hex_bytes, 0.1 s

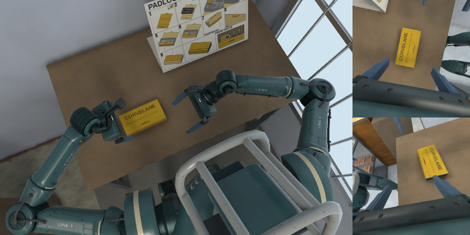R 34 900 278, -64 69 -34, -42 5 90, 110. L -176 870 246, 30 92 25, 41 11 -90, 110. Base. Camera 1030, 1 96 29, 100 -1 0

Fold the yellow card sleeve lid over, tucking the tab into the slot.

done
